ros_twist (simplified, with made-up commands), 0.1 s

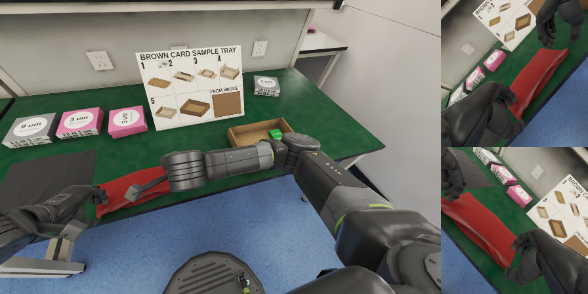R 414 22 63, 0 0 -100, 97 25 0, 38, tips 14 21 124, 21 74 125, 4 73 125, -12 74 122, -27 76 110. L 376 236 60, 0 0 -100, -97 26 0, 39, tips 15 -20 124, 21 -74 125, 4 -74 125, -13 -74 122, -27 -76 110. Base. Head -17 43. Camera 147 -23 536, 59 -22 -78, -29 -95 5

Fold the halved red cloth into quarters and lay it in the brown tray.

right_twist: {linear: {x: 0.065, y: 0.003, z: 0.007}, angular: {x: 0.02, y: 0.00, z: 0.52}}
right_gripper: {position: 0.039}
right_thumb: {thumb_x: 0.008, thumb_y: -0.015, thumb_z: 0.000}
right_index: {index_x: 0.000, index_y: 0.000, index_z: 0.000}
right_middle: {middle_x: 0.000, middle_y: 0.011, middle_z: 0.000}
right_ring: {ring_x: 0.000, ring_y: 0.000, ring_z: 0.000}
right_little: {little_x: -0.001, little_y: 0.010, little_z: 0.000}
left_twist: {linear: {x: 0.010, y: -0.006, z: 0.012}, angular: {x: 0.06, y: -0.11, z: -0.43}}
left_gripper: {position: 0.038}
left_thumb: {thumb_x: 0.000, thumb_y: 0.000, thumb_z: 0.000}
left_index: {index_x: 0.000, index_y: 0.000, index_z: 0.000}
left_middle: {middle_x: 0.000, middle_y: 0.000, middle_z: 0.000}
left_ring: {ring_x: 0.000, ring_y: -0.009, ring_z: 0.000}
left_little: {little_x: 0.000, little_y: 0.000, little_z: 0.000}
cmd_vel: {linear: {x: 0.000, y: 0.000}, angular: {z: 0.00}}
head: {pan: 0.00, tilt: 0.00}
